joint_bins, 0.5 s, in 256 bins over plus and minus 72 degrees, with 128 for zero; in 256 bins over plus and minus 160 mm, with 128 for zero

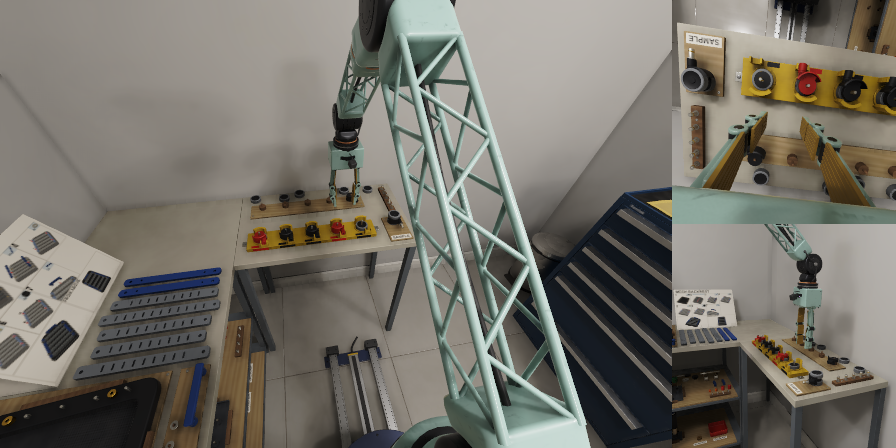R joints -1 50 85 0 46 1, 916 12 116, -2 0 -100, 0 100 0, 67. Torso joints 145. Base. Camera 62 196 780, 72 -13 -68, -17 -99 0

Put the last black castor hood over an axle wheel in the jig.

133 142 95 128 147 123 97 128 128 128 128
